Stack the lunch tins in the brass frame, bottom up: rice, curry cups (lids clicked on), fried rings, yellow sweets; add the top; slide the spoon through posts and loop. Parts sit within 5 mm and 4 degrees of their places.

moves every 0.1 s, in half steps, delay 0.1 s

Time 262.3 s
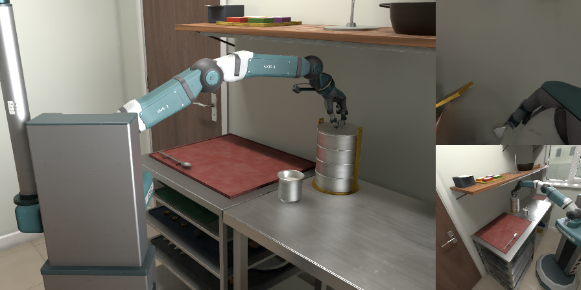C518 R603593606520596483575495566013t516528623i515568625m507545563e491543558

hold
R505508497
R505510497
R504510501
R501510503
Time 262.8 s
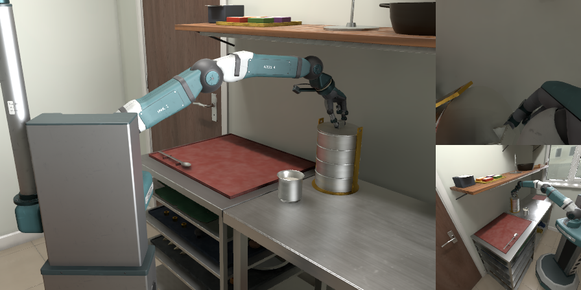C518 R603593606521596483575495566013t516528623i516568625m507545563e492544558

R499508497
R496508492
R497508497
R498508506
R501508504
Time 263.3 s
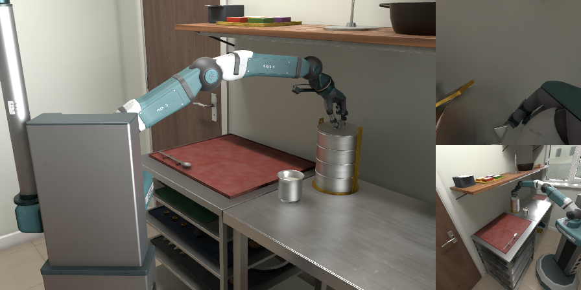C518 R602593605521596484575495566013t515529623i515568625m507545563e491542558

R502508501
R503508499
hold
hold
R502502501
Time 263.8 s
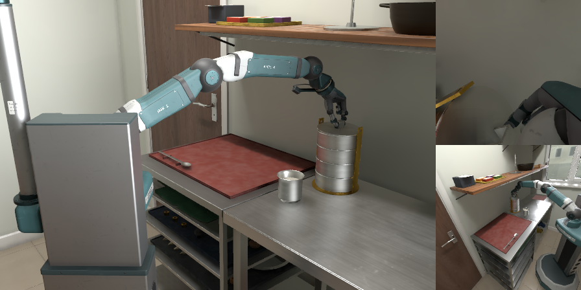C518 R603593606521596484575495566013t515529623i515568625m507545563e491543558

R502496501
hold
R501498498
R501504498
R501510498
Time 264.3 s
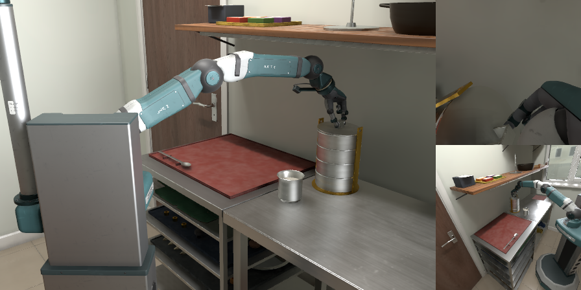C518 R603593606520596483575495566013t515529623i516568625m507545563e491543558

hold
hold
R503508499499502502500
hold
hold
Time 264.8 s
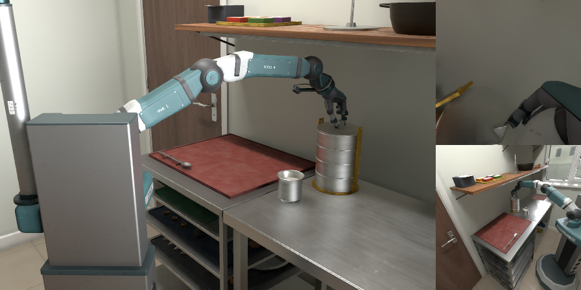C518 R603593606520597484576495565013t515529623i516568625m507545563e491543558

R503508497
R506510496
R506510500
R503510503500500500500
R500508500
R496508492
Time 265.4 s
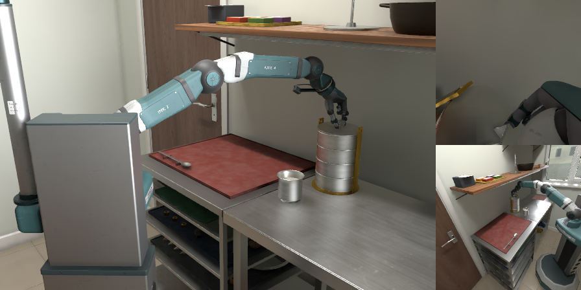C518 R603593606521597484576495565013t515528623i516568625m507545563e492544558

R497508497
R496508505
R501508504t501511498i501489497
R502506501
R503506499t502511498i502488497
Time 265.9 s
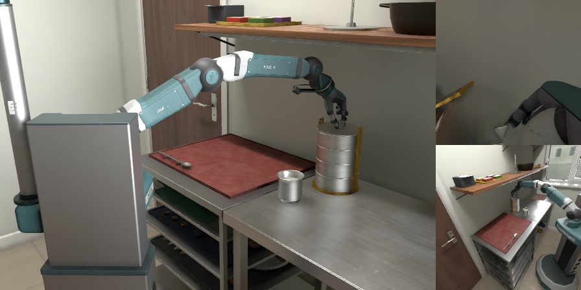C518 R603594606521597484576495565013t514528624i515568625m507545563e491543558

hold
hold
hold
R500498500
R500492500
R502500501
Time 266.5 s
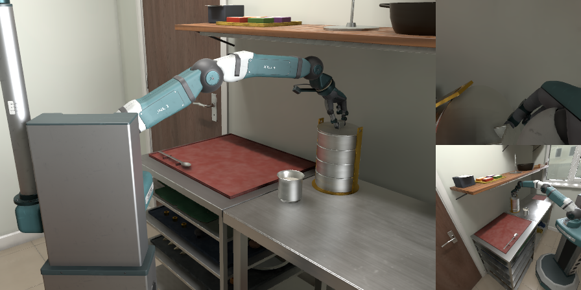C518 R603593605520597484576495565013t515528624i516568625m507545563e491543558

R500510500
R500510500
R501508498
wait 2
R503508499
R508510496499502502500
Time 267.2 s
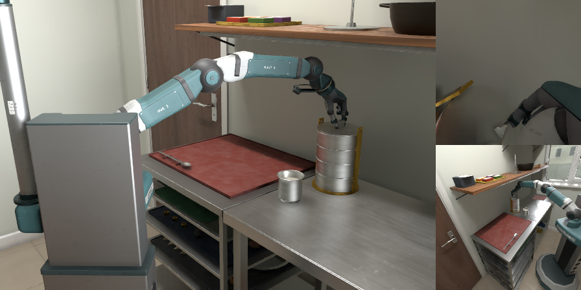C518 R603594605521596484576495565013t515528624i516568625m507545563e491543558

R506510500
R503510503499500502500
R498506499
R496506494
R496508499500500500500
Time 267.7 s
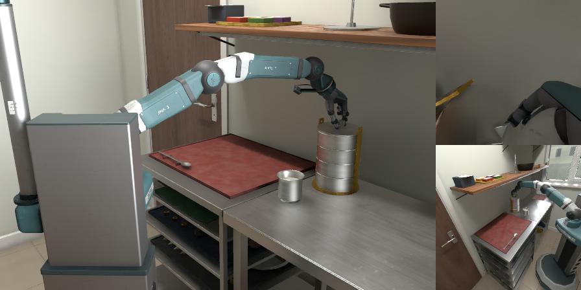C518 R603594605520597484576495565013t515528624i516568625m507545563e492544558

R496508505
R499506504
R502506501t503512497i501489498
hold
hold
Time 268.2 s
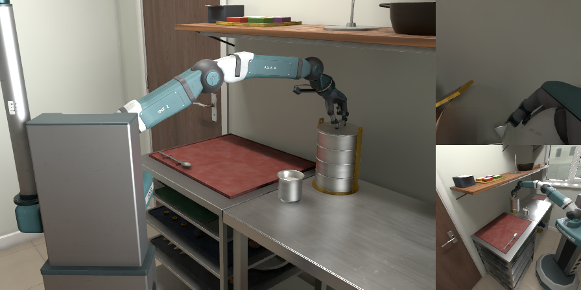C518 R603594605520597484576495565013t515528624i516568625m507545563e492544558

hold
R500500500
R501494498
R501494496
R502496494
R502504494
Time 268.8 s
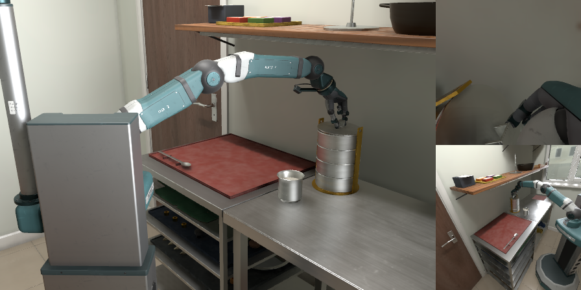C518 R603593605520597483576496565013t517528624i515568625m507545563e492544558

R501512498
hold
R501506496
Rt499512497i501488497
hold
Rt499509498i501491498
R503504499t500503499i501497499
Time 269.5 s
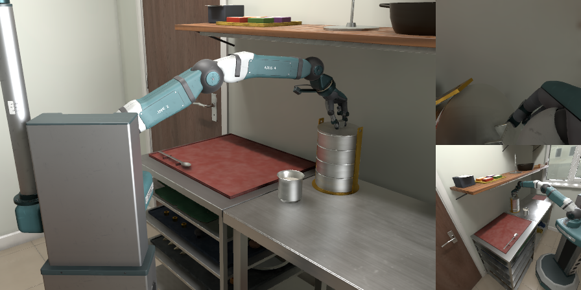C518 R603594605520597483576495565013t516529624i515568625m507545563e492544557

R503500499t500499500i500501500
Rt500497500i500503500
Rt500496500i500505500
R499496504504504501500t500496500
R496492505506506502500i500501500
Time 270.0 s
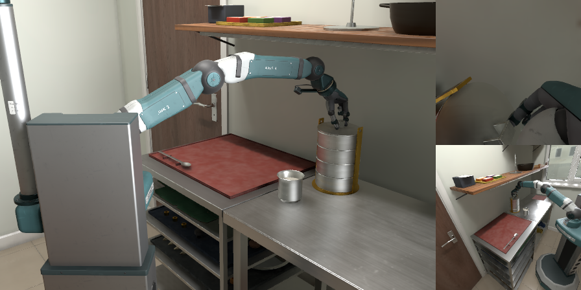C518 R604594605519597484577495564019t517524624i515573625m507545563e492544557

R496490505506506502500t500497500m500499504
R499492504506506502500t499497500m500498507
Rm500499509
Ri500501500
Rm500501504
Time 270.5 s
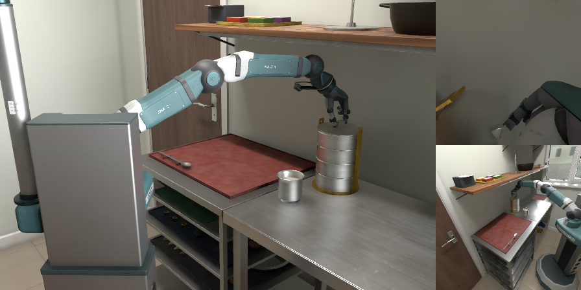C518 R603592606518598487579494561022t516521624i515573625m507543572e492544558

Rm500501502
Rm500500502
hold
Rt499504500i500496500
hold
Ri500496500
Rt500503500i500496500
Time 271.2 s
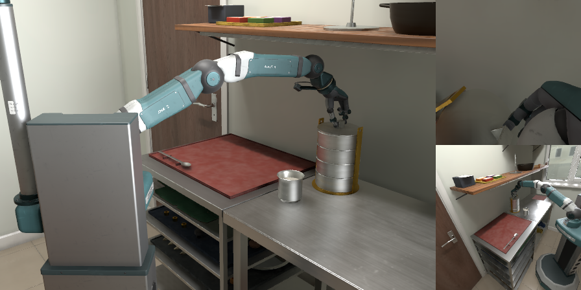C518 R603592606518598487579494561017t515524624i515570625m507543574e492544558

Rt500503500i500496500
Rt500503500i500496500
Rt500501500i500498500
Rt501506499i501492498m500500498
Rt501512497i502487496m500500497
Rt501515496i502485495m500500497
Rt501516496i502485496m500500497
Rt501515496m500500497
Rm500500497
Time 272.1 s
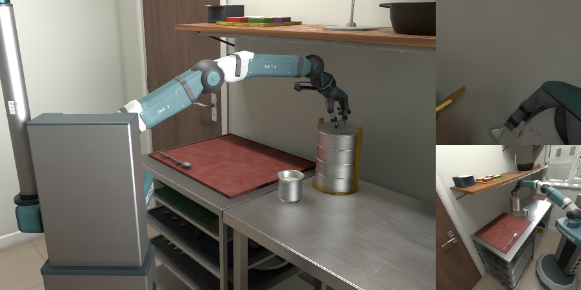C518 R603592606517598487579494561013t515527624i516566625m507543570e492544558

Rm500500497
hold
Rm500500497
hold
R498498499m500500497
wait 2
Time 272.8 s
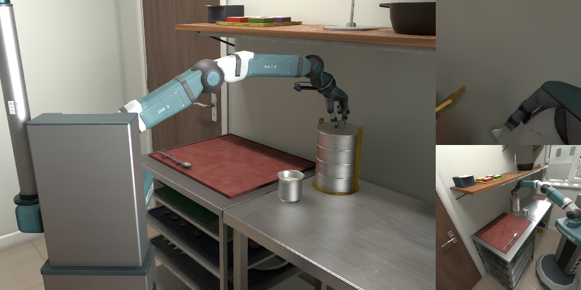C518 R603592606518598487579494561013t515527624i516567625m507543564e492543558

Rm500501499
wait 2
R498496499
R498494499499498497500
R498492499497496497500
R498492499497496497500
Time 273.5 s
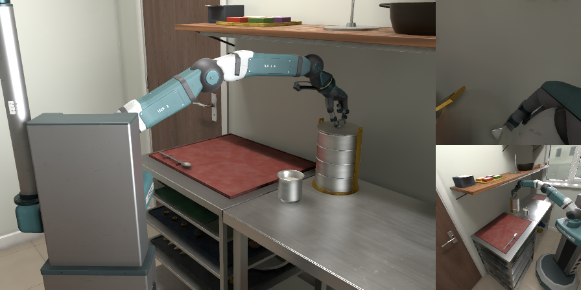C518 R603591606519597486578494562013t515527624i516566625m507544563e491543557

R499492502497496497500
R499492502499496497500
R498492499499496497500
R498492499499496497500
hold
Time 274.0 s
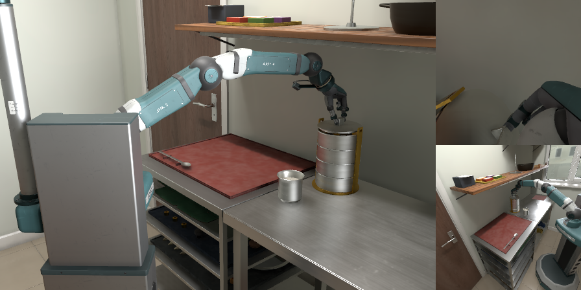C518 R603589606522596485576493565013t515527624i516566625m507544563e490541557

hold
R500500500500500500500
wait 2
R501504498
R501508496
R501510496
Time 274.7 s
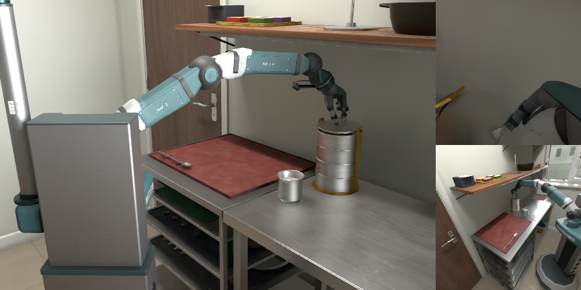C518 R603590605522596485576493565013t515527624i516566625m507544563e490541557

R501512498
R500512500
R498510499
hold
hold
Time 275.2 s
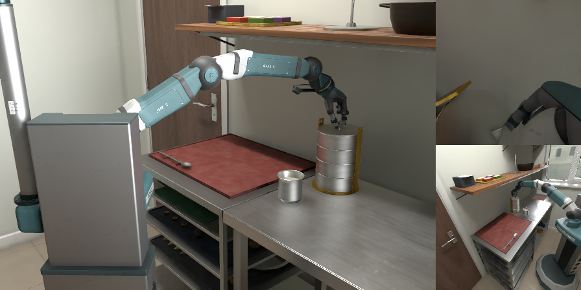C518 R603593605522596485576493565013t515527624i516567625m507544563e490541557

R500502500
hold
Rt501511497i501489497
R500500500t500504499i500496499
Rt500499500i500501500
Rt500497500i500503500
Rt500495500i500505500
Rt500493500i500506500m500499505
R500496500t500495500m500499507
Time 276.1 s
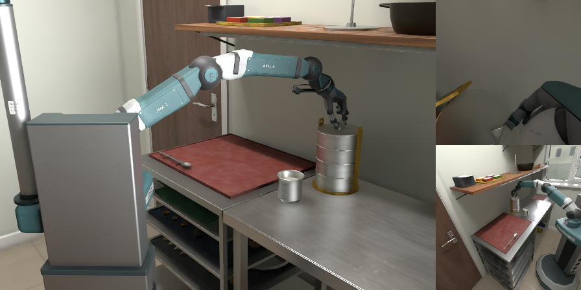C518 R603593605522596485576493565021t515522624i515572625m507544564e490541557

R500484500501500496500m500499507
R498472499505500491500m499500506
R496470499506500487500
R496476499507500485500m500500503
R498486499
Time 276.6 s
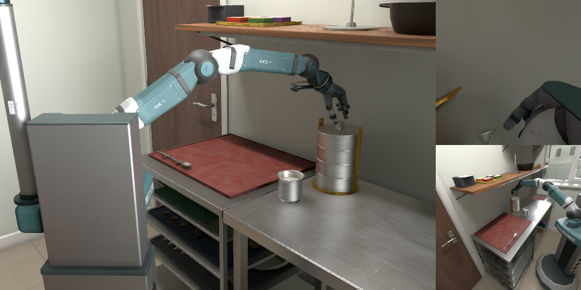C518 R603587605530595488575484564024t515519624i515575625m506543573e487535555

hold
hold
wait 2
Rt500497501i500504501m499500504
Rt500487502i502515502m499504521
Rt500477501i504523501m498525543
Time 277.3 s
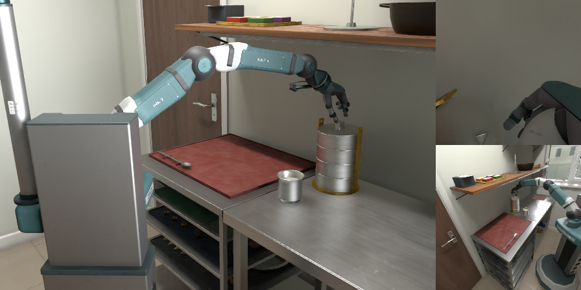C518 R603587605531594489575483564027t515518624i515577626m506543576e486534555

Rt501473499i505525498m498549545
Rt501480497i504517496m499558529
Rm500536510
Ri501504499m500521501
hold
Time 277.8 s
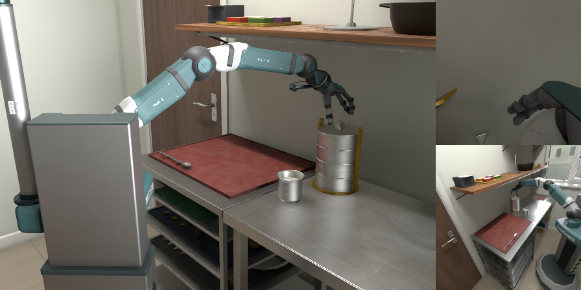C518 R603587605531594489575483564096t515488623i521602625m504599626e486534555

hold
hold
R478500491502502501500t500515502i500489501m500491500
R454502479t500517501i500486501m500489499
R431502467503504503500t500515501i500486501m500489500
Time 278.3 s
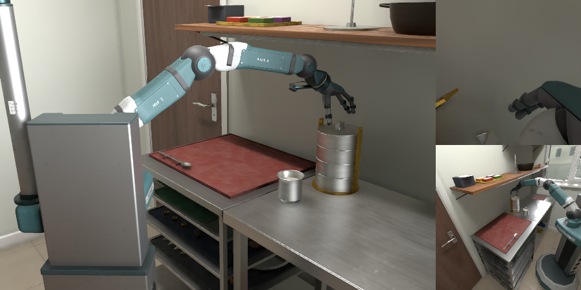C518 R600587604531595489575483563091t515494624i521599626m504601626e482529553

R417508458504506506500t500510500i500489500m500488500
R414514449504508508500t500513500i500489500m500488500
R416520441504510508500t500513500i500490500m500488500
R423530433506512508500t500511500i500489500m500488500
R429538426506514508500t500509500i500488500m500488500
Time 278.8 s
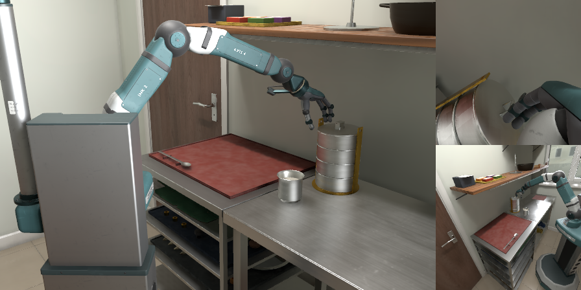C518 R578590591527596491580483557052t515515625i521581626m504583625e465512545

R437544423506518508500t500509500i500488500m500488500
R442548420506518508500t500509500m500488500
R447554417506520508500t500508500i500494500m500495500
R451558417506520508500t500504500i500495500m500495500
R454560416506522508500t500500499i500498500m500499500
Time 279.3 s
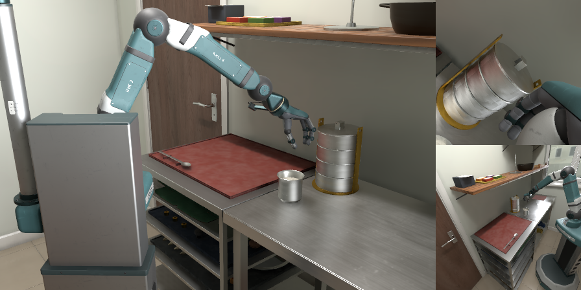C518 R561604571519598493590485542025t515527625i521567626m504568625e456507538

R453560417506522508500t500506498i500494498m500496499
R450560421504520506500t499500500i500499500m500499500
R448560422504520506500t500506499i500496499m500498499
R447562424504520506500t501510497i500494498m500497499
R445562425504520506500t500499500i500502500m500499500
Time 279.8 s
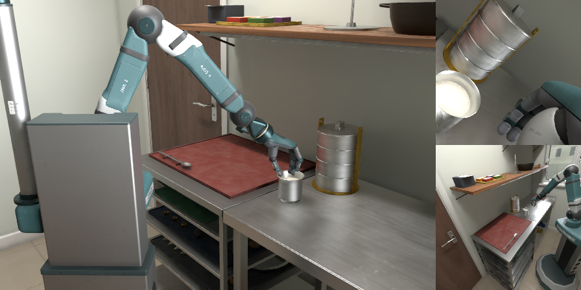C518 R547620550513599496597488523017t515531624i521562625m504565625e455506533

R443558431505520504500
R444552440503518503500
R457540452503514503500t500497501
R469530467501510503500
R483516480501506503500
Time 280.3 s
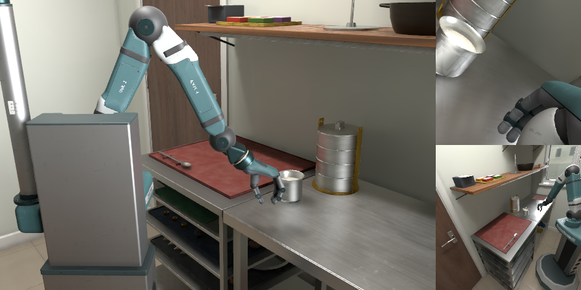C518 R534633536510600498599491507020t515529624i521564625m504564625e457507529

hold
hold
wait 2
R500500500
B500500502
B500500511
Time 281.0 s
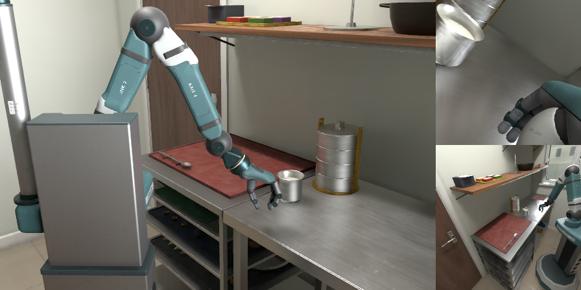C518 R532635534509600498600491505020t515529624i521564625m504564625e457507529

B500500524
B500500537
B500500548
R499500502 B500500557
B500500565
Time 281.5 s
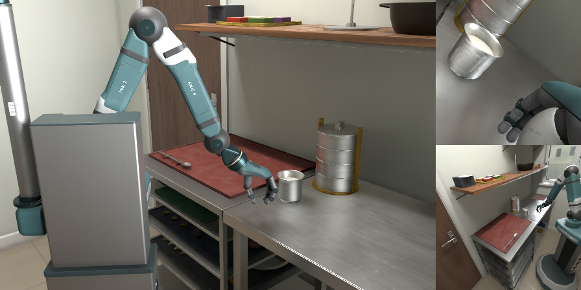C518 R529635547509600499598492517020t515529624i521564625m504564625e455507534

B500500571
B500500576
B500500578
B500500578
B500500574
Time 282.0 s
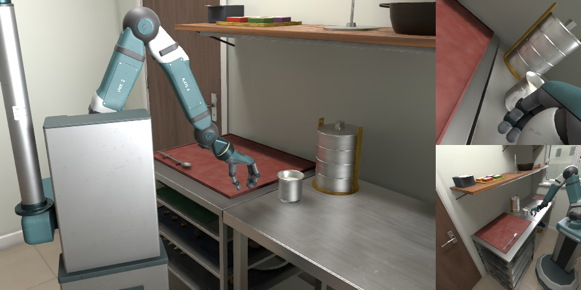C518 R516635575509600502590492543020t515529624i521564625m504564625e448507542

B500500570
B500500564
B500500556
B500500546
B500500534
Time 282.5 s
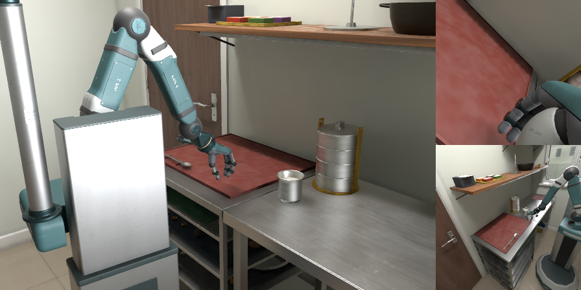C518 R498635595508600504577491563020t515529624i521564625m504564625e441507547

R500500500 B500500522
B501500510
R501500498 B505500502
B515500499
R499500502 B526500499
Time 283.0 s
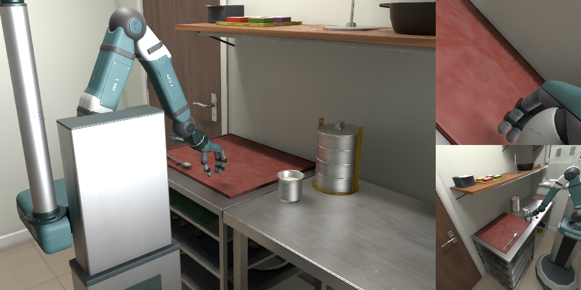C518 R493635600508600504573491567020t515529624i521564625m504564625e438507550

B537500500
B547500500
B555500500
B561500500
B565500500
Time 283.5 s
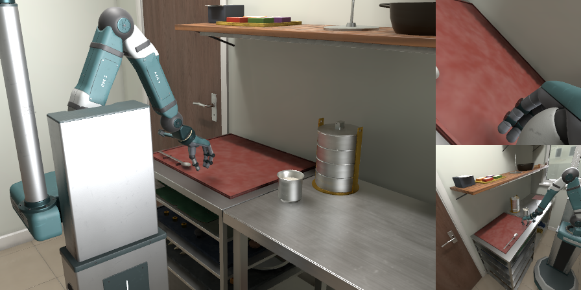C518 R478635619508600504573491567020t515529624i521564625m504564625e422507570

B567500500
B566500500
B564500500
B559500500
B553500500
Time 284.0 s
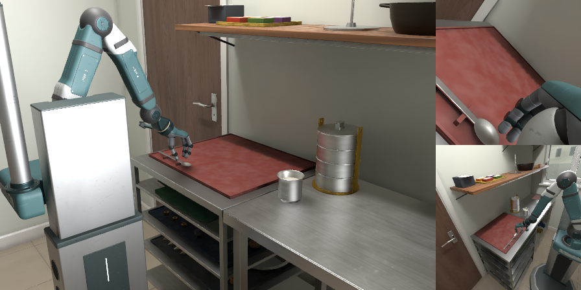C518 R456635647508600504573491567020t515529624i521564625m504564625e400507597

B546500500
B536500500
B525500500
B513500500
B504500496
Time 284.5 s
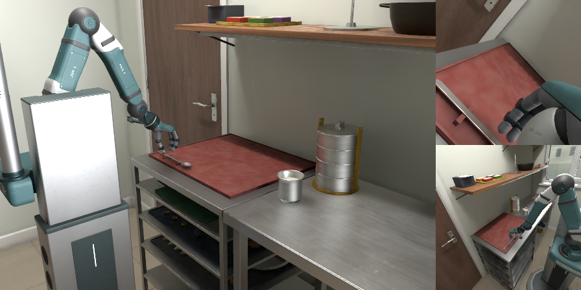C518 R444635662508600504573491567020t515529624i521564625m504564625e389507611

B500500485
B500500473
B500500473
B500500485
hold
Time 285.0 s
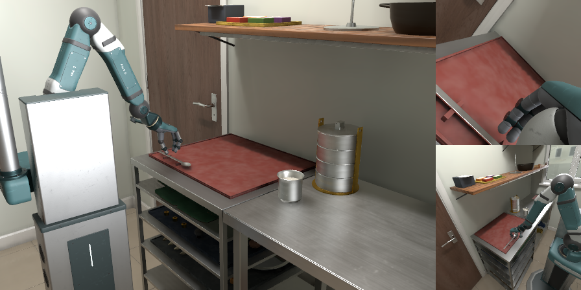C518 R449635658508600503578491562020t515529624i521564625m504564625e391507610

hold
hold
R511498506 B500500500
R521498513
R523498514
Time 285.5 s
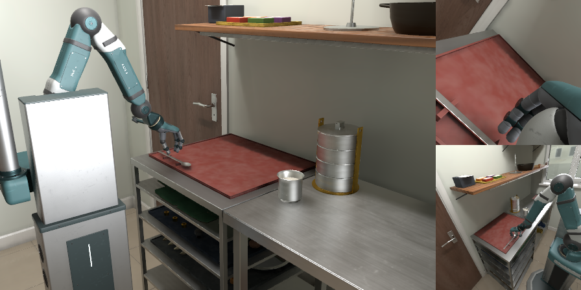C518 R451634659508600503578491562020t515529624i521564625m504564625e392508610

R520498511498500499500
R511498506
R503500503501500498500
hold
R500500500
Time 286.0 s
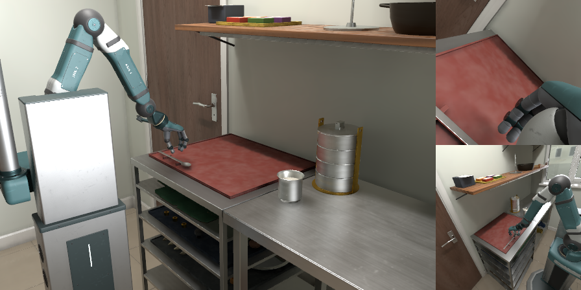C518 R454634660509600503578491562020t515529624i521564625m504564625e394508611

R500502500
R497522501
R497544503
R499552504500500500500
R499544504
R497526501500500500500
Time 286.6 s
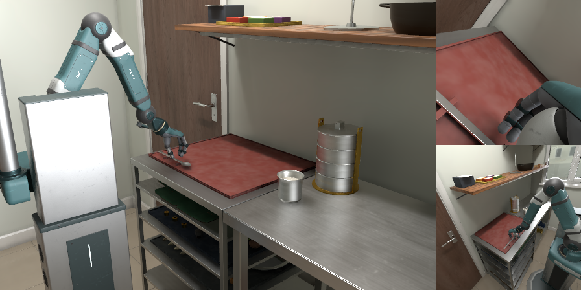C518 R454643661509600503578491563020t515529624i521564625m504564625e401513617

hold
hold
hold
Rt500505500i500496500m500496500
hold
Ri500496500m500495500
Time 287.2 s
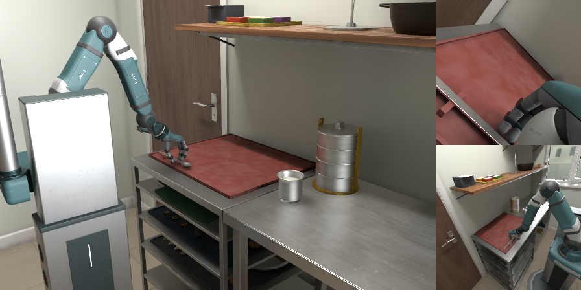C518 R454645661509600503577491563014t515532624i521562625m504561625e402514617

Rt500504500i500495500m500495500
Rt500503500m500495500
Rt500504500i500495500m500499500
Rt500501500i500499500m500499500
Rt501507497i500496498m500497498
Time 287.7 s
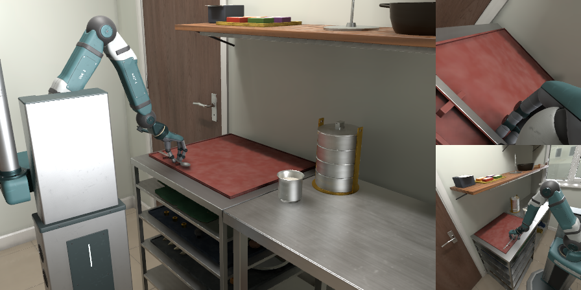C518 R454645661509600503577491563008t515534625i521558626m504558626e402514617

Rt501514495i500492496m500495497
Rt502518493i499489495m500493497
hold
hold
R500484500
